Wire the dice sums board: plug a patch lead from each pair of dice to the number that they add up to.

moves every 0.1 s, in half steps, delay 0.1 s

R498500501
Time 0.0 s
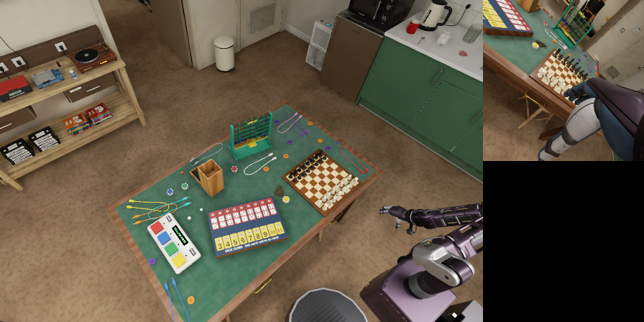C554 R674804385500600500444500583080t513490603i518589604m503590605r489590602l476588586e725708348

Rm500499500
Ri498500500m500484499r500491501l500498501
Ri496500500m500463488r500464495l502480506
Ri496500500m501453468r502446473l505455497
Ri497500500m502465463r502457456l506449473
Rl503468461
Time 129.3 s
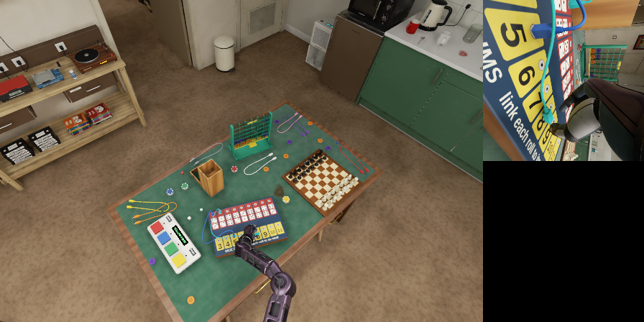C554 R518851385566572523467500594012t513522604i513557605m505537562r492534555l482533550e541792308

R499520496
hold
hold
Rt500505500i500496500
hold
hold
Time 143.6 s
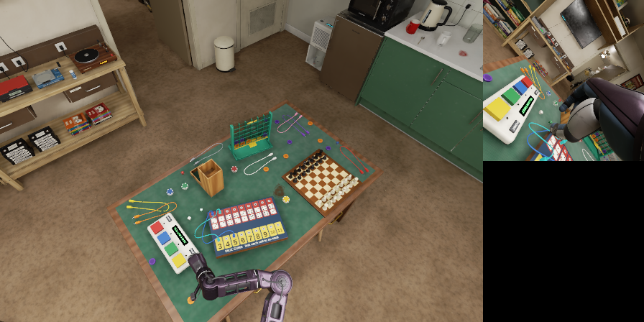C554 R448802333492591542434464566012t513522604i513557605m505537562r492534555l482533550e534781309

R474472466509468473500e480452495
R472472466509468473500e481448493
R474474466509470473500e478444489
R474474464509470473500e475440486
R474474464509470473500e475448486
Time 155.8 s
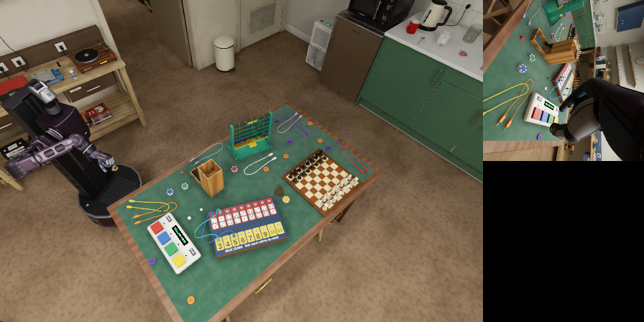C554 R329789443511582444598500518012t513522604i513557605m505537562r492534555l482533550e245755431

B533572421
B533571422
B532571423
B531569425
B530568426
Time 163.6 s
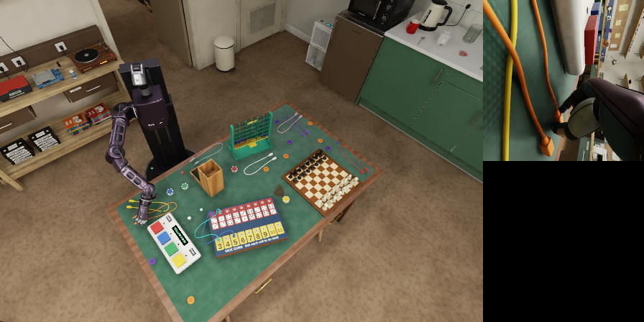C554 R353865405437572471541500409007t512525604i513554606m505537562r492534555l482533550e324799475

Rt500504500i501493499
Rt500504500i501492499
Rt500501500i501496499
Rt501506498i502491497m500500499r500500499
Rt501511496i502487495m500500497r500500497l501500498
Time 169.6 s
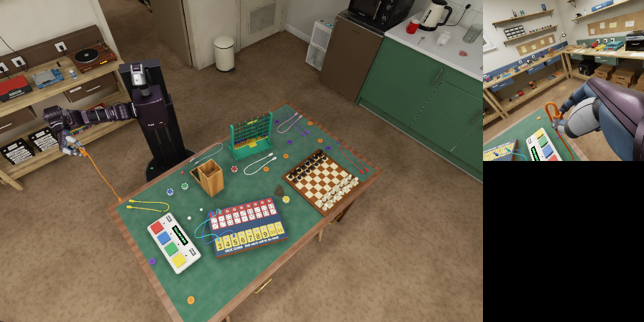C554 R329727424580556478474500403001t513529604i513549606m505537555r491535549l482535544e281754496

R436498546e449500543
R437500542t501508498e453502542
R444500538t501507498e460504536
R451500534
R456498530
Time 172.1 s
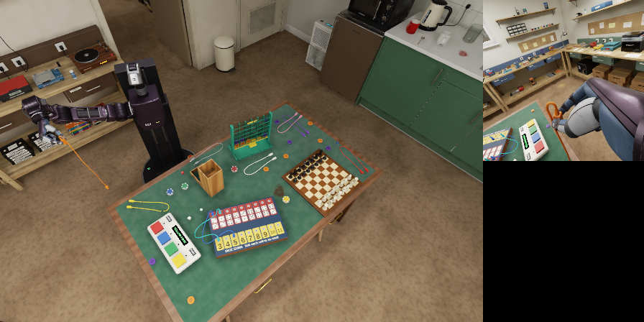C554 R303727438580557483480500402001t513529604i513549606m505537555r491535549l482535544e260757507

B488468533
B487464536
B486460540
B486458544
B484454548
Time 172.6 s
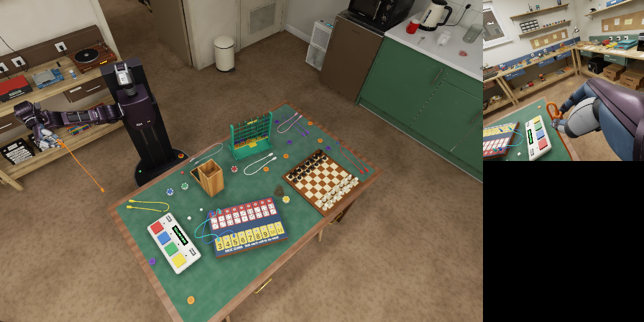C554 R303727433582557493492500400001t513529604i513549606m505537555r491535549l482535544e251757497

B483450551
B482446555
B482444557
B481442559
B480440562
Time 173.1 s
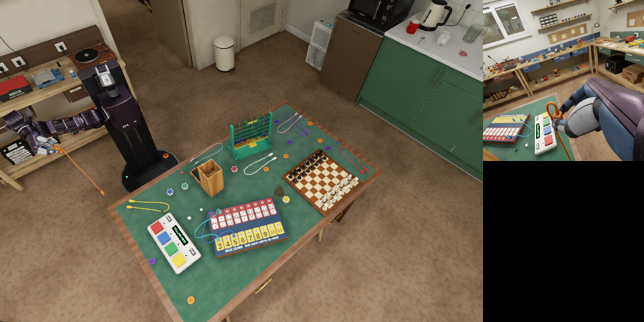C554 R303727426581557509511500401001t513529604i513549606m505537555r491535549l482535544e241757479

B480438564
B479435566
B479434567
B478432570
B478431571
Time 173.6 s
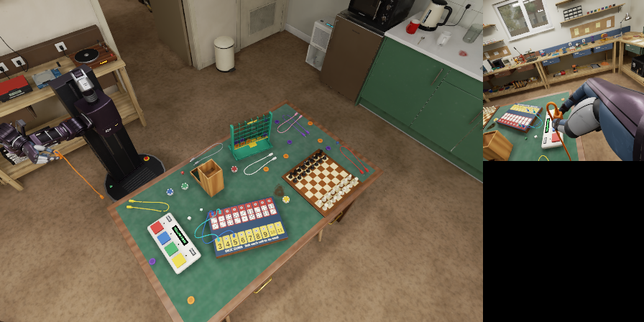C554 R307727416576557529536500407001t513529604i513549606m505537555r491535549l482535544e233757449

B478430571
B478430571
B477430572
B477430572
B478429572
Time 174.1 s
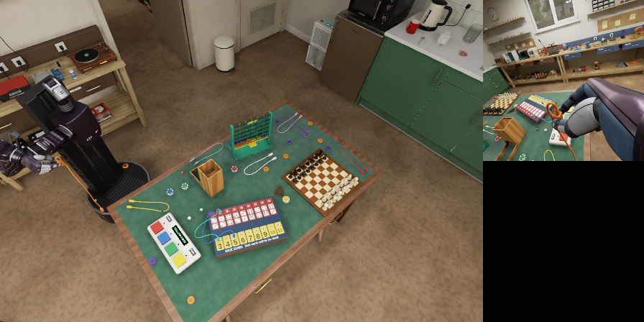C554 R312727409568557546557500418001t513529604i513549606m505537555r491535549l482535544e232757427

B478431569
B478432569
B479433568
B479434568
B479437565
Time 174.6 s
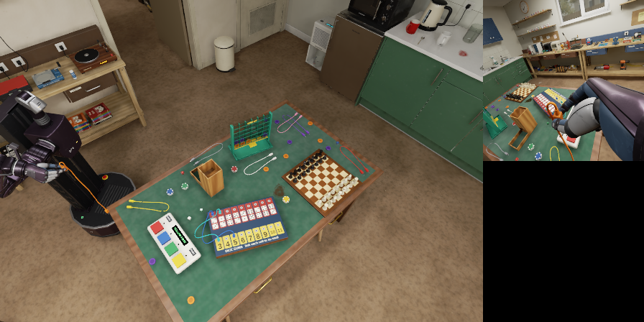C554 R319727402554557561575499434001t513529604i513549606m505537555r491535549l482535544e237757399

B480439563
B481441560
B481443558
B482447554
B483450551
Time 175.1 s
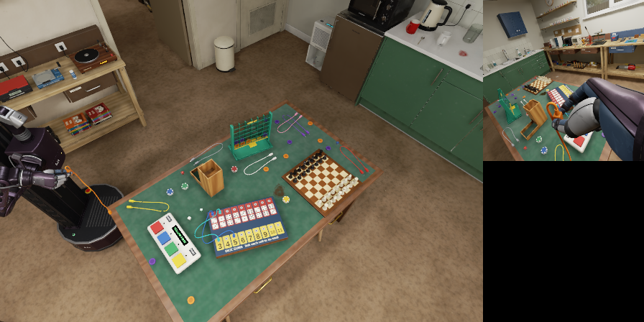C554 R326727397540557572588500452001t513529604i513549606m505537555r491535549l482535544e247757377

B484452549
B485457545
B486460542
B487464537
B489468533
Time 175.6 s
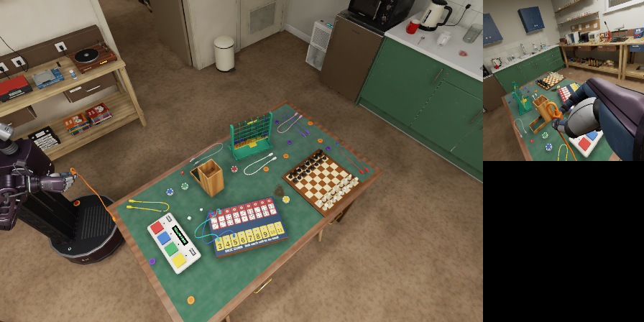C554 R333727395527557578595500468001t513529604i513549606m505537555r491535549l482535544e260757360

B490472529
B491476525
B492479521
B494484516
B496489512
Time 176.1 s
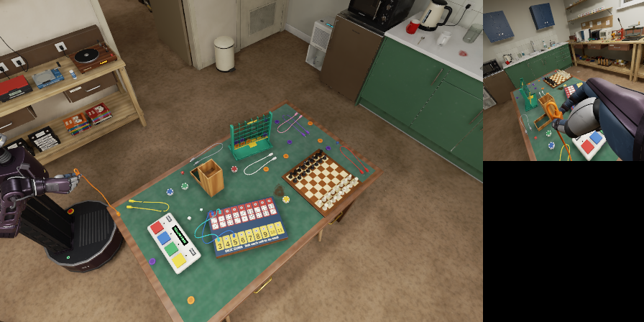C554 R336727394520557579597500476001t513529604i513549606m505537555r491535549l482535544e266757354

B498493508
hold
B499497502
B498494504
B498488507
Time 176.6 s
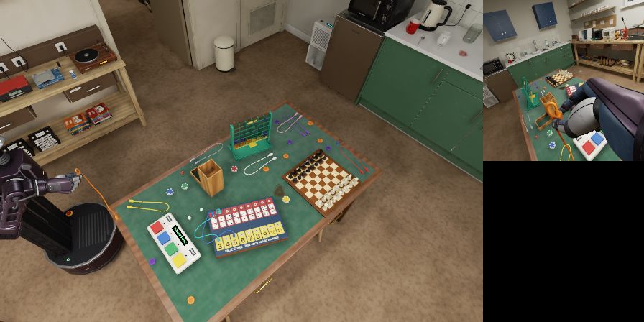C554 R337727395518558580598499478001t513529604i513549606m505537555r491535549l482535544e268757351

B497482510
B497477514
B496473517
B495469520
B494464522
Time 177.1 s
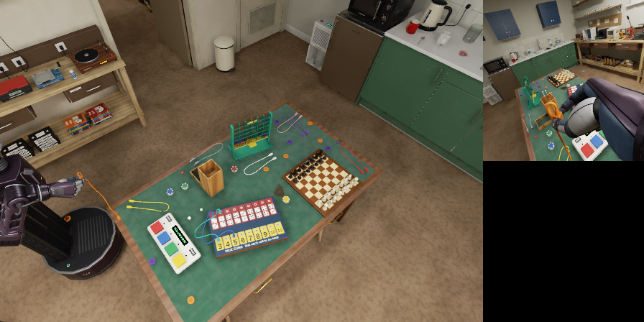C554 R342727390515557581598500482001t513529604i513549606m505537555r491535549l482535544e273757345

B494459525
B494455527
B493452529
B493449532
B492445534
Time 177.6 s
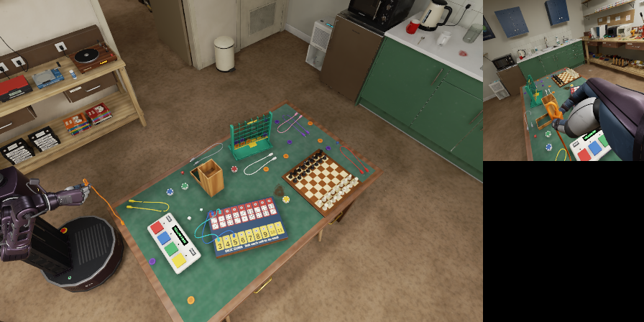C554 R350727382507557582600500491001t513529604i513549606m505537555r491535549l482535544e286757332

B492443536
B492440537
B492437539
B491435540
B491435540
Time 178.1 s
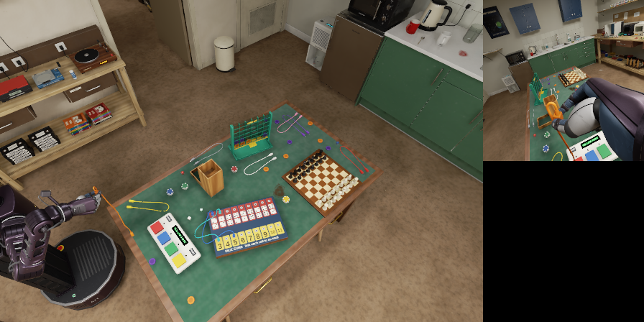C554 R363727373496557582600500505001t513529604i513549606m505537555r491535549l482535544e306757315

B491433541
B491432542
B491431542
B491433541
B491432542
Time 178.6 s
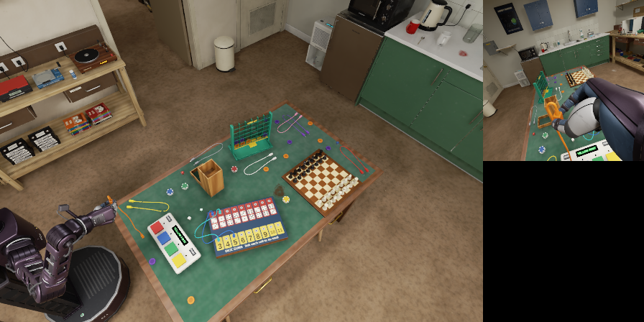C554 R381727364483557580598500521001t513529604i513549606m505537555r491535549l482535544e336757296

B491434541
B492435540
B492435540
B492438538
B491440537
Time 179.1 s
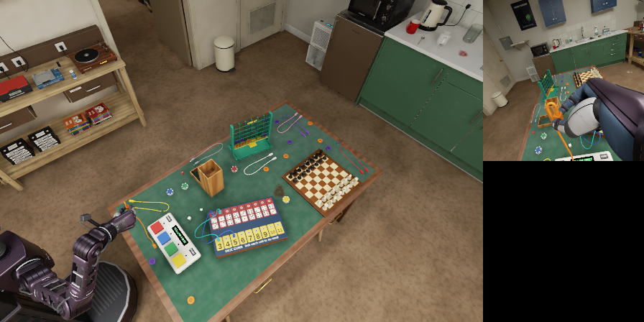C554 R397727359473557577594500533001t513529604i513549606m505537555r491535549l482535544e358757287

B492443535
B493447533
B493450531
B493453530
B493456527
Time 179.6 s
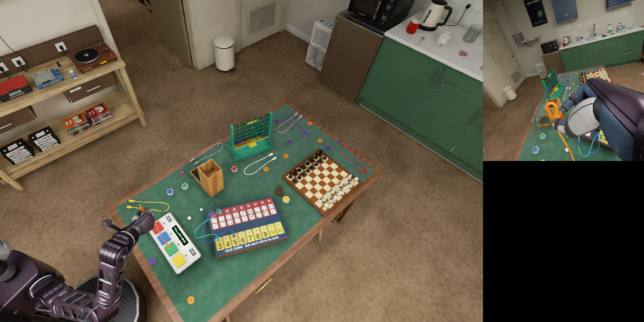C554 R411727357464557574590500544001t513529604i513549606m505537555r491535549l482535544e382757280

B494460525
B495465521
B496470519
B496474516
B496479513
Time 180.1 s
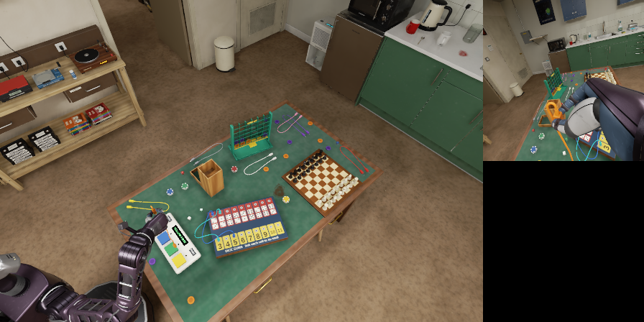C554 R421727356458557570586500551001t513529604i513549606m505537555r491535549l482535544e399757277

B497484510
B498489507
B499494504
B499497502
B497496503
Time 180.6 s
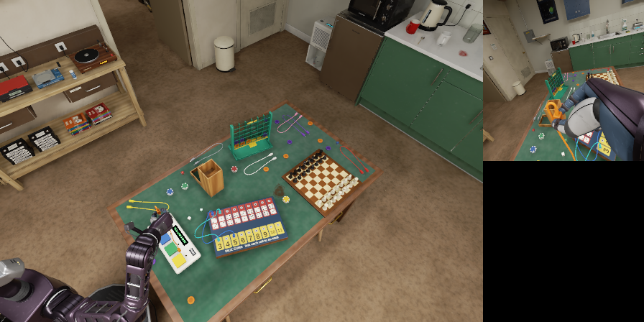C554 R424727356456557569584500554001t513529604i513549606m505537555r491535549l482535544e406757277

B492491507
B487486511
B483480515
B480476519
B476471523
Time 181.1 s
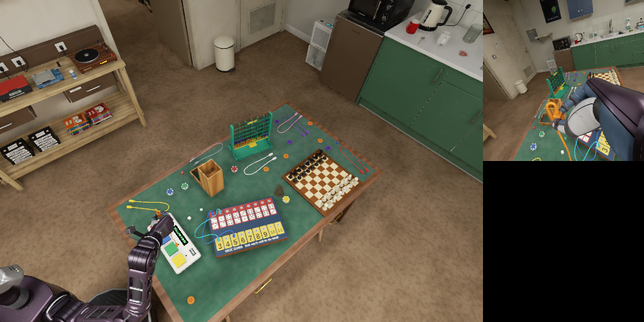C554 R425727352453557567582500557001t513529604i513549606m505537555r491535549l482535544e411757272

B473467526
B469462529
B465458533
B463455535
B460451538
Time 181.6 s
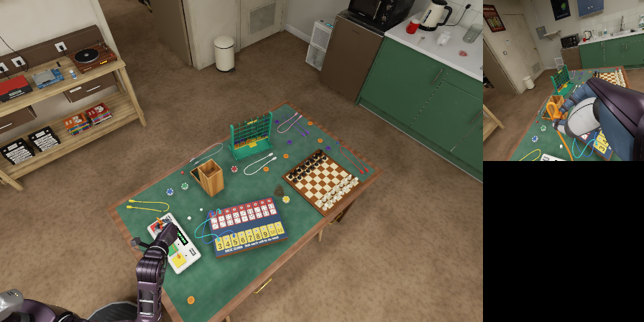C554 R429727344447557563576500565001t513529604i513549606m505537555r491535549l482535544e420757264

B458448540
B456446542
B454443544
B453442544
B452440546
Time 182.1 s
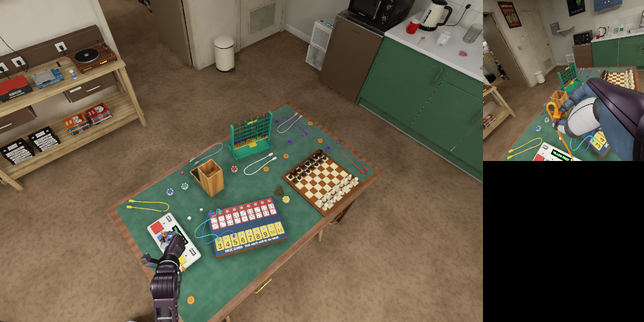C554 R435727332438557554566500575001t513529604i513549606m505537555r491535549l482535544e438757252

B452440546
B451439547
B452440546
B452440547
B453440546
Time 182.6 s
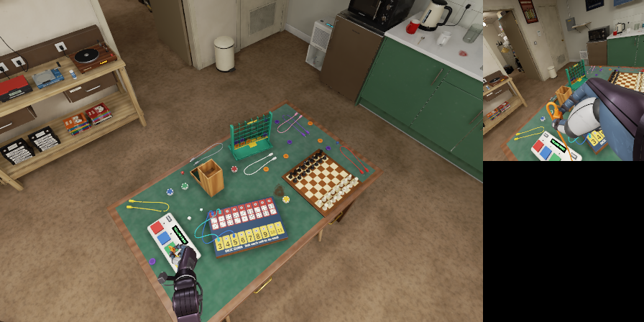C554 R444727320430557543552500585001t513529604i513549606m505537555r491535549l482535544e460757242

B453442544
B454443543
B456446542
B459449540
B461452537
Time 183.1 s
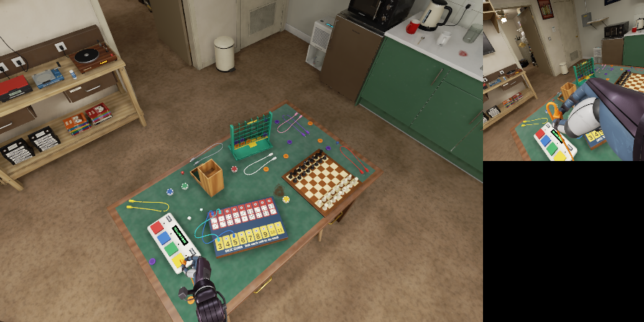C554 R455727310424557532539500592001t513529604i513549606m505537555r491535549l482535544e483757236

B463455535
B466459532
B470464529
B472467526
B477472522
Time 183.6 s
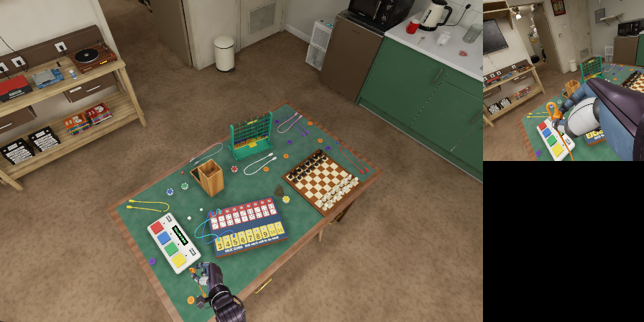C554 R464727304421557523527500596001t513529604i513549606m505537555r491535549l482535544e501757233

B480476518
B484481515
B488487511
B493492507
B497496503
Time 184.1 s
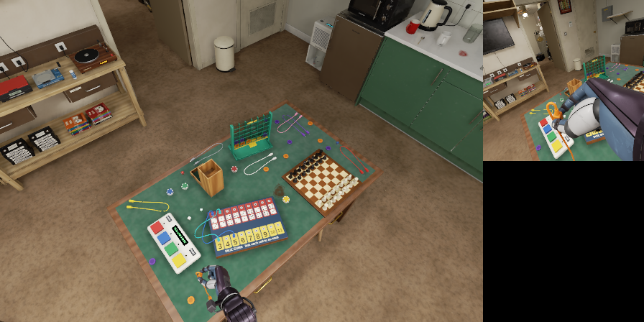C554 R468727302420557518522500598001t513529604i513549606m505537555r491535549l482535544e511757233

B500495500
B503490499
B505483499
B506476499
B508469499
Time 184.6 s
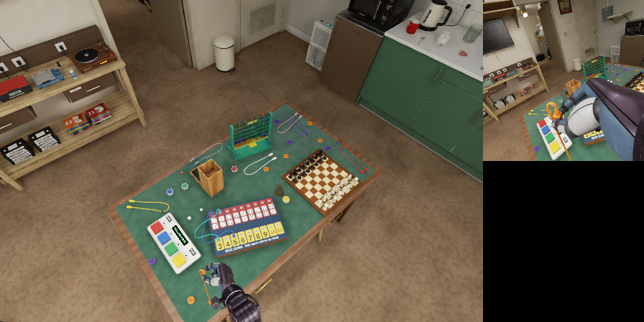C554 R472727305420557518522499598001t513529604i513549606m505537555r491535549l482535544e514757235

B510462498
B511456497
B512451497
B513447498
B515442497
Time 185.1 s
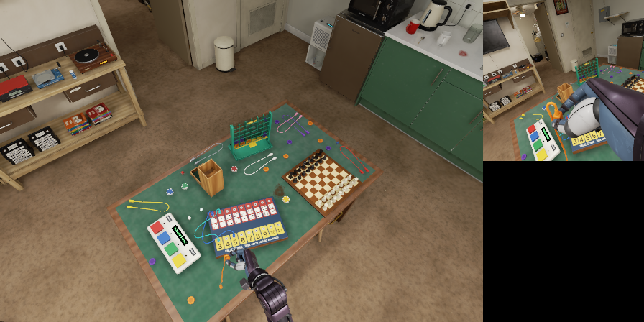C554 R492727317420557519523500597001t513529604i513549606m505537555r491535549l482535544e532757246

B516439497
B516437497
B516435497
B516436497
B516436497
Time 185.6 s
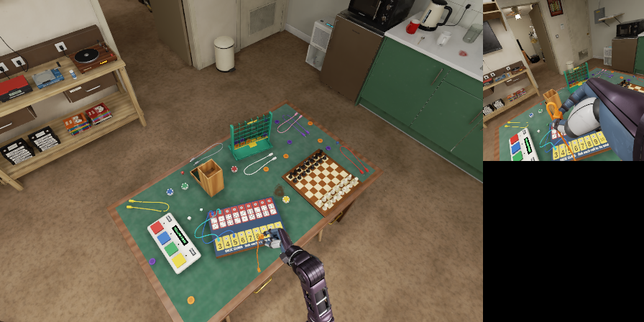C554 R521727335420557520524500597001t513529604i513549606m505537555r491535549l482535544e559757263

R493498498500500500500 B516436497
R500500500 B516438496
B515441497
B514445497
B513450498
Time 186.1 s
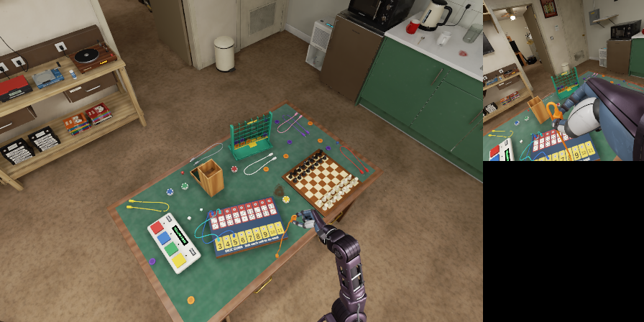C554 R550727352420557521525500597001t513529604i513549606m505537555r491535549l482535544e588757280

B512454497
B510460498
B508468498
B507474499
B505481499
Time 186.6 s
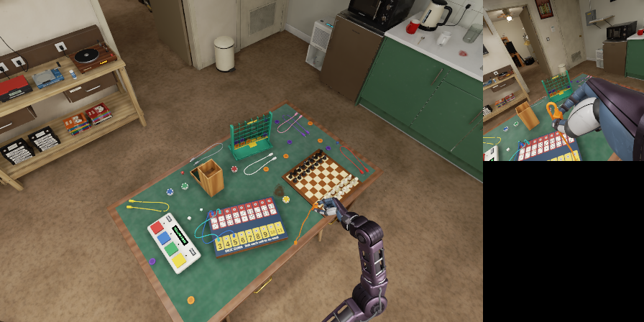C554 R569727363421557521526500597001t513529604i513549606m505537555r491535549l482535544e608757291

B503488500
hold
hold
hold
hold
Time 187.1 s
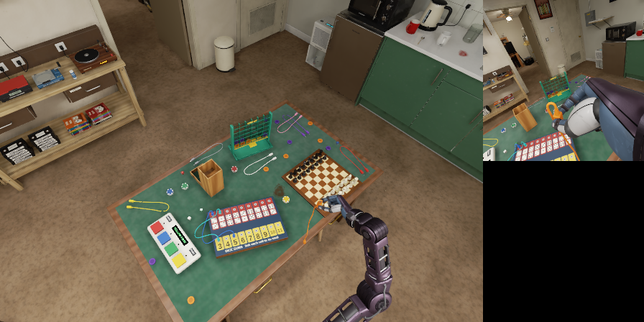C554 R572727365421557521526500597001t513529604i513549606m505537555r491535549l482535544e613757294

hold
hold
hold
R495498497
hold
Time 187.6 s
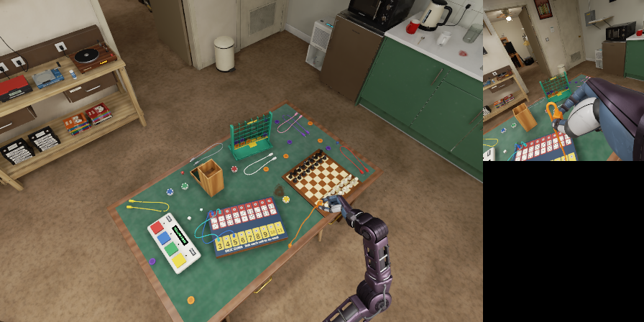C554 R572727365421557521526500597001t513529604i513549606m505537555r491535549l482535544e613757294

hold
hold
hold
hold
B502500500
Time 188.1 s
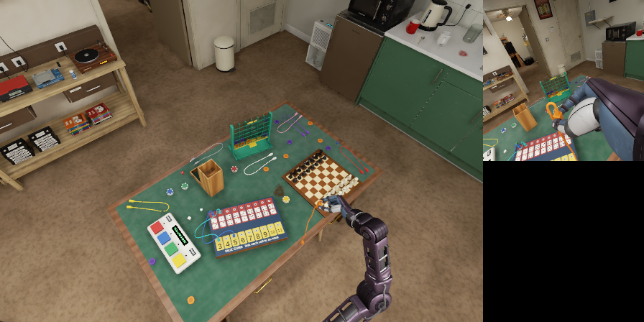C554 R572727365421557521526500597001t513529604i513549606m505537555r491535549l482535544e613757294

B510502501
B523504503
B530505504
B526504504
hold
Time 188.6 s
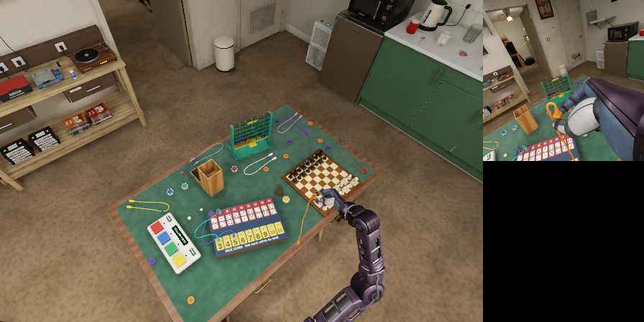C554 R567727374421557521525500597001t513529604i513549606m505537555r491535549l482535544e609757301

hold
hold
hold
hold
hold
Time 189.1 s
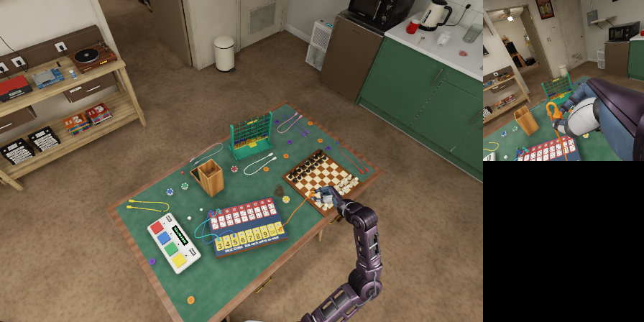C554 R566727374421557521525500597001t513529604i513549606m505537555r491535549l482535544e607757304

hold
hold
hold
hold
hold
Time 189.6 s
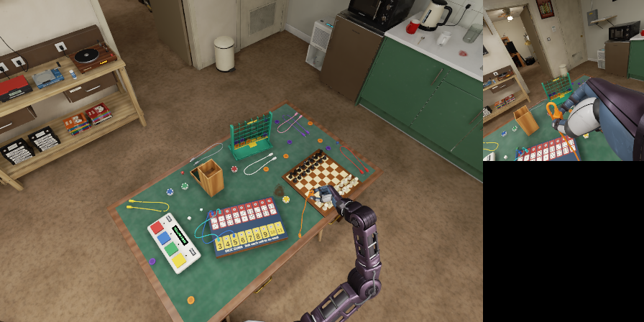C554 R566727375421557520525500597001t513529604i513549606m505537555r491535549l482535544e607757305

hold
hold
hold
hold
hold
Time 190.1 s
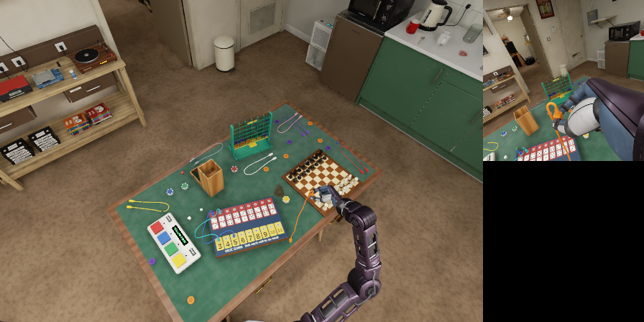C554 R566727375421557520525500597001t513529604i513549606m505537555r491535549l482535544e607757305

hold
hold
hold
hold
hold
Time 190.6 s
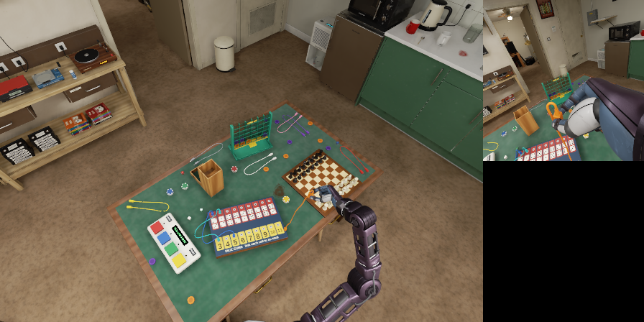C554 R566727375421557520525500597001t513529604i513549606m505537555r491535549l482535544e607757305

hold
hold
hold
hold
hold
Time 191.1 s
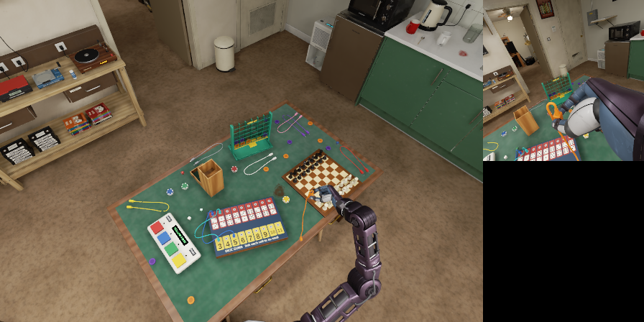C554 R566727375421557520525500597001t513529604i513549606m505537555r491535549l482535544e607757305

hold
hold
R487504506
R475508515500498500500
R463512524500496500500
